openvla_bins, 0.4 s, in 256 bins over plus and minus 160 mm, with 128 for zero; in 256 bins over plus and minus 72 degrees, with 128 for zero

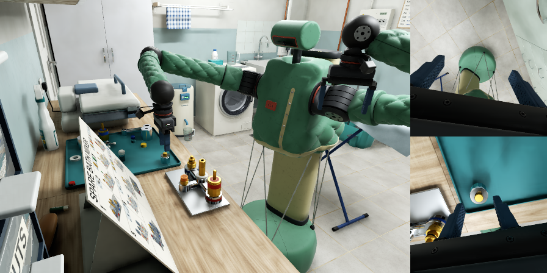R -157 33 1005, -2 91 41, -44 -38 82, 49. L 410 -87 775, -2 91 41, -96 -14 26, 110. Base. Camera 1384, 2 -91 -41

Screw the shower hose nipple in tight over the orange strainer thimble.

127 133 130 128 128 128 113 128 128 128 128 128 128 255 128 128 128
